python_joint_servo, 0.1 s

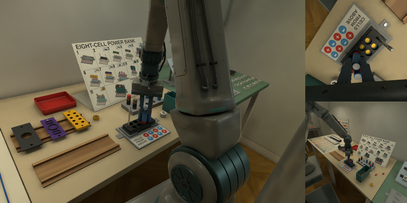R joints -4 21 -27 123 14 39 5, 443 -135 892, 0 -1 -100, 61 79 -1, 17. Torso joints 470. Camera -66 250 1282, 68 -55 -48, -58 -81 12
arm.servo_j([-0.073, 0.363, -0.469, 2.148, 0.240, 0.674, 0.096])
arm.gripper.move(0.017)
torso.move(0.470)

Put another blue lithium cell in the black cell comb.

arm.servo_j([-0.061, 0.383, -0.457, 2.156, 0.256, 0.647, 0.082])
arm.gripper.move(0.000)
